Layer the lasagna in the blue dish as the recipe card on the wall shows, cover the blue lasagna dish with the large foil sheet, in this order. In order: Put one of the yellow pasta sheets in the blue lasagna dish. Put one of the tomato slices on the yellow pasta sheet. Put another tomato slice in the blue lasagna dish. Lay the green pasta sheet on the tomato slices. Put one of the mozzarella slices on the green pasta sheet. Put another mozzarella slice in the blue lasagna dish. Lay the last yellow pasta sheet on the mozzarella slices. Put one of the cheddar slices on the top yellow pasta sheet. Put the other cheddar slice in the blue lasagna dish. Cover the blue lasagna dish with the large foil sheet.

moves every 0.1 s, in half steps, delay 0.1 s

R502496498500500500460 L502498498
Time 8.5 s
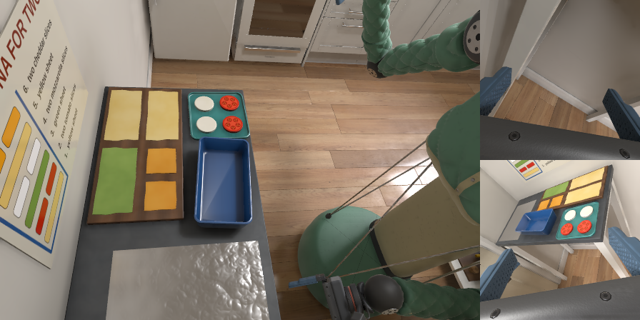C556 R568603450430538440451536580110e676685502 L565710272411544488471466590110e736713276

R493500491502500498460
R481508481505502497460
R461516467507504495460
R443524452509504493460
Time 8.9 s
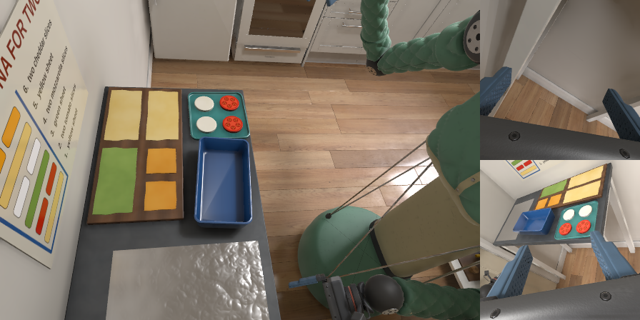C556 R565605448430540441453535581060e674684504 L565709272411544488471466590110e736713276

R428530442512506490500
R425532439512506488500
R423532437512506488500
R421532437514508490500
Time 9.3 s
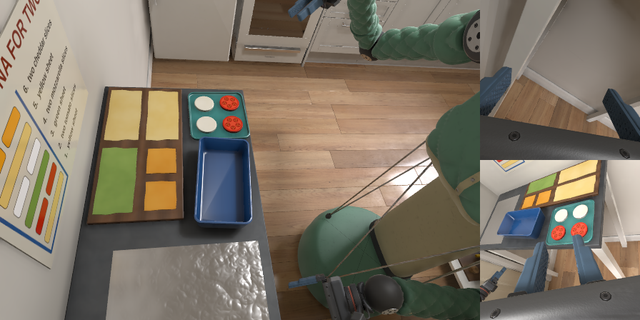C556 R549612436431550447458532585031e663673513 L564710272411545488471467590110e736713276

R423532437514508490500
R425530437512506490500
R432528443512506490500e405426522
R439524450509506491500e416426519
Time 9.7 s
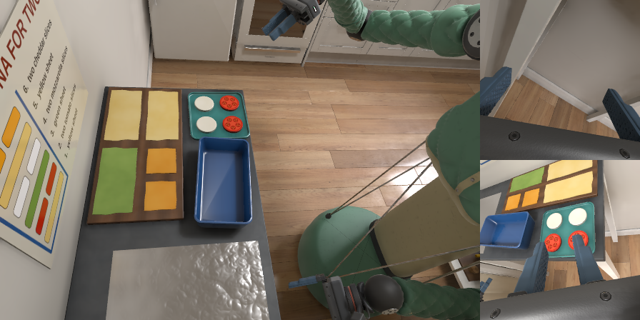C556 R532620423433560456465527590031e644658521 L565710272411545488471467590110e736713276

R444520455509504491500e417454499
R444522457509504491500
R437526450509506491500
R432528445510506489500
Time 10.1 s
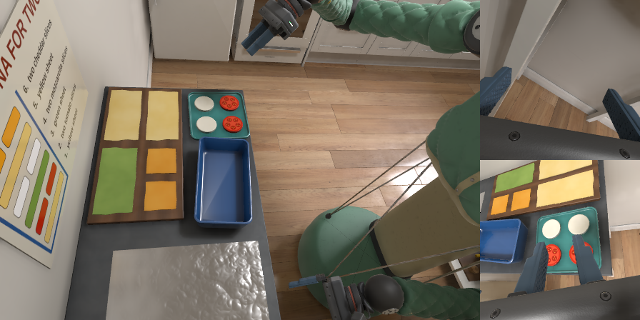C556 R519626413436568463470522593031e625649520 L565709272411545488471467590110e736713276

R426528440512506490500
R423530435514506490500
R423532435514506488500
R423530437512506488500
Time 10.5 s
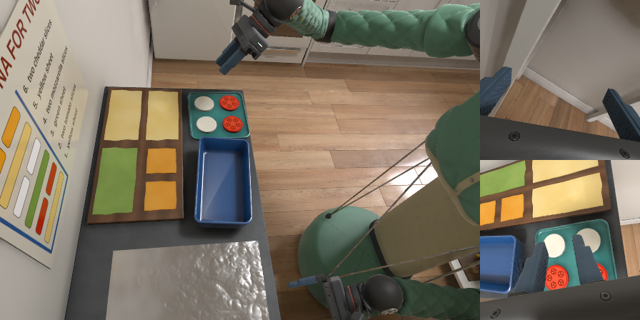C556 R502633400441576472476516596031e603654504 L564710272411545488471467590110e736713276

R423530437512506490500
R423532437514506490500
R425530439514506488500
R425530439512508490500
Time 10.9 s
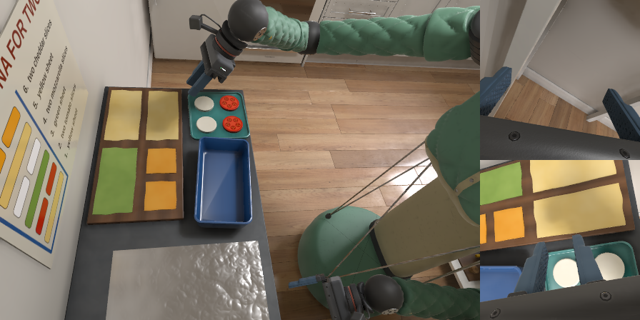C556 R484641387447583483481509598031e584656485 L565710272411545488471466590110e736713276

R428528442512508490500
R437526450511506492500e446494419
R451516462509504493500
R472510475
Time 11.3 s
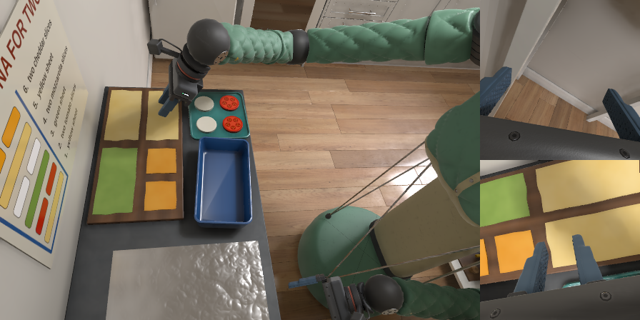C556 R469648375454588493487501599031e570654466 L564710272411545488471466590110e736713276

R488502488
R499500496500500500500
hold
hold
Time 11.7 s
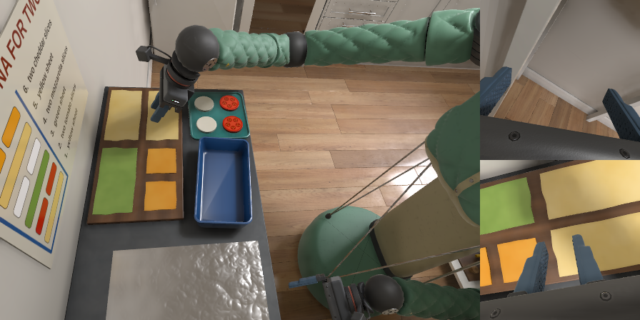C556 R466649373455589494487500599031e566653461 L565709272411544488471466590110e737713276

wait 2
R504494499
hold
R504494499
hold
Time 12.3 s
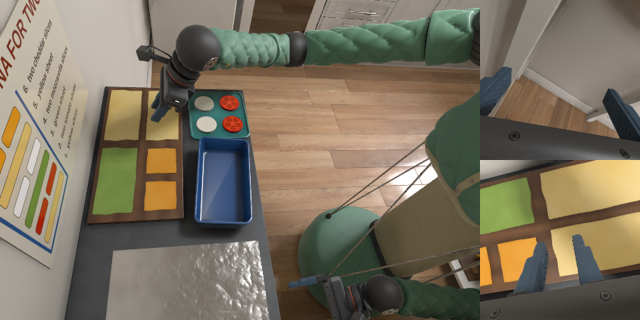C556 R466648373455589494487500599031e566653462 L565709272411544488471466590110e736713276

hold
R504514501
R508532503500502500500
R510546504
R508550503
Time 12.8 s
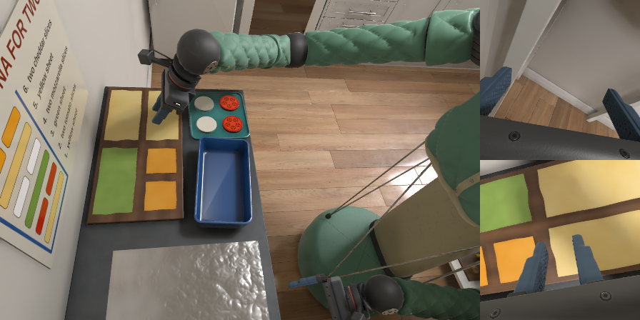C556 R467652374455589494488500599031e568655462 L565710272411544488471466590110e736713276

R506548503
R504538501
R502534498
R502530498
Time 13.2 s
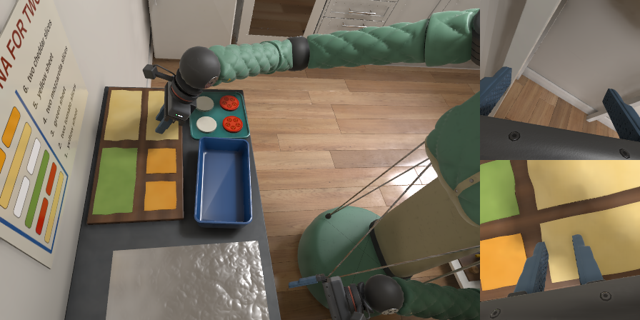C556 R468663374455589494488500599031e572659464 L565709272411544488471466590110e736713276

R502514498
R502502498
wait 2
R502498498
R500500498
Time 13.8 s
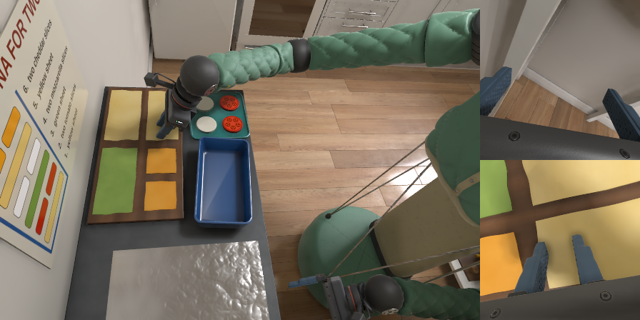C556 R468667374455589494488500599031e573660464 L565709272411544488471466590110e736713276

R500500498
R500500498
R500502500
hold
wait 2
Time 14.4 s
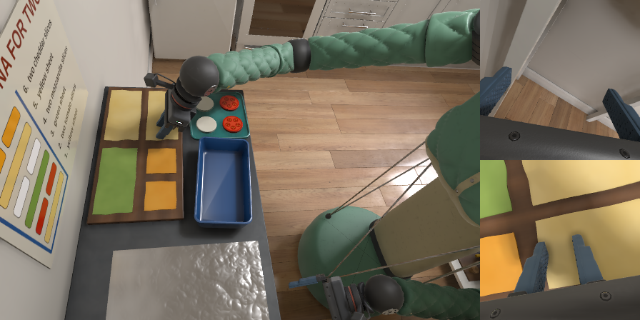C556 R468667374455589494488500599031e573660464 L565710272411544488471466590110e736713276

R500502498500500500497
hold
hold
R500502498500500500497
hold
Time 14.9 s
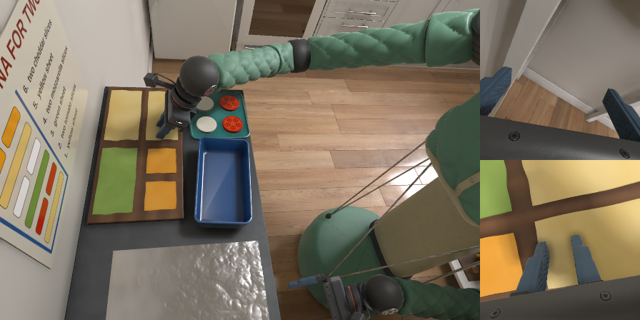C556 R467667374455589494488500599025e573660464 L565710272411544488471466590110e736713276

R500500498500500500497
hold
R502502498500500500497
hold
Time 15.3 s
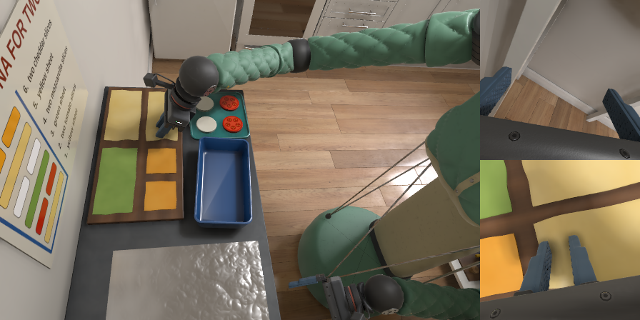C556 R467667374455589494488500599020e573660464 L565710272411544488471466590110e736713276

R502502498500500500497
hold
R502502498500500500497
hold
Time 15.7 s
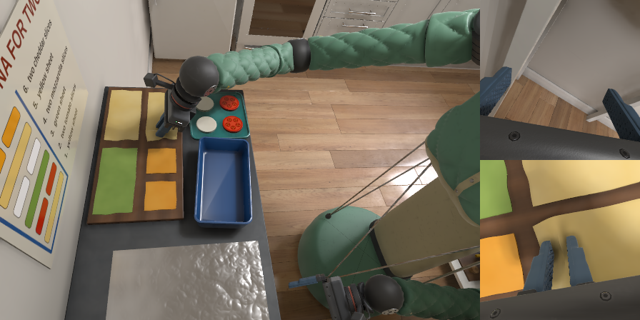C556 R467667374454589494488500599015e573660464 L565709272411544488471466590110e736713276

R500502500500500500497
hold
R502502498500500500497
hold
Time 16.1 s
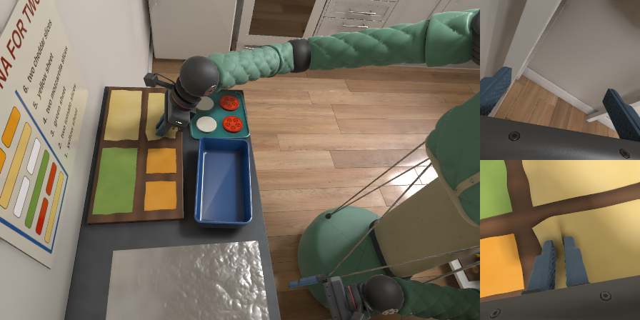C556 R467667374454589494488500599009e573660464 L565709272411544488471466590110e736713276

R502502498502500500497
hold
R500504498500500500497
hold
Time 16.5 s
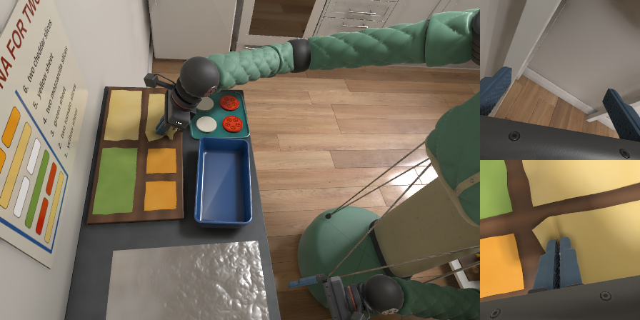C556 R467667374454589495488500599003e573660464 L565709272411544488471466590110e736713276

hold
R502484502500500498507
R501466504
R501440508
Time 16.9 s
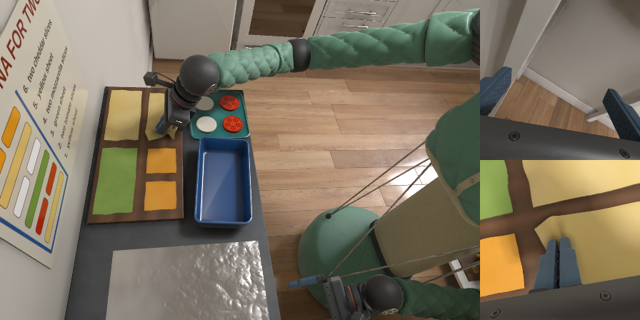C556 R467666375455589495488500599003e572660464 L564710272411545488471466590110e736713276

R502418511
R502400512
R502396512
R504394511e467432515
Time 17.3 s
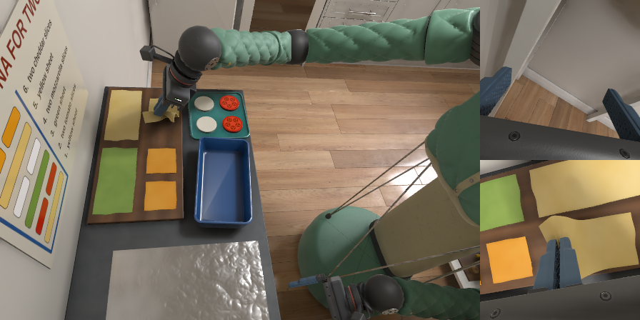C556 R467648377454589494488500599003e568653465 L565709272411544488471466590110e736713276

R513400508e471430518
R536404506500502500500e480432525
R561422496500504500500e489438533
R583444489500506500500e497440542
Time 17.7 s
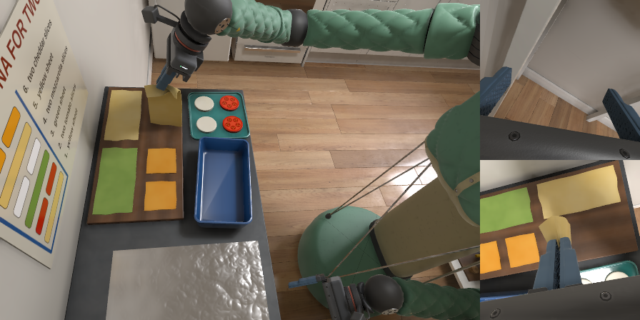C556 R472628379454589495489500599003e563639470 L564709272411544488471466590110e736713276

R596466483500506498500e501442543
R600478479500506498500e504446539
R601482477498506498500e504446537
R597484477498506498500e501442531
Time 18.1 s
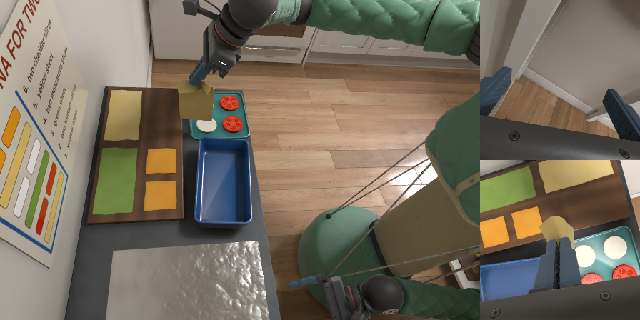C556 R492621376454589497494500600003e564626480 L565709272411544488471466590110e736713276

R588486480500506498500e500446526
R569490485e499456516
R549492487500502498500e498460512
R526496492e499476508
